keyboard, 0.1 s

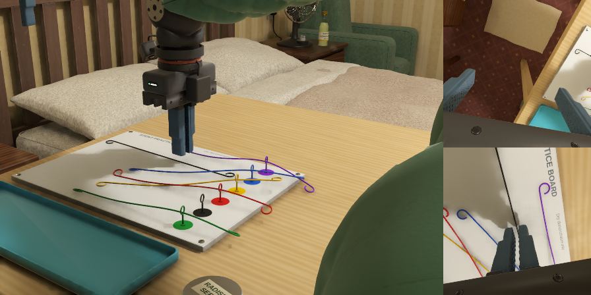R -60 292 783, 0 100 0, 62 0 79, 7. L -360 115 910, 0 100 0, 91 0 -42, 110. Camera 329, 0 35 94, 100 0 0

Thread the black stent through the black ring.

R> d1 f4 z2 L> d1
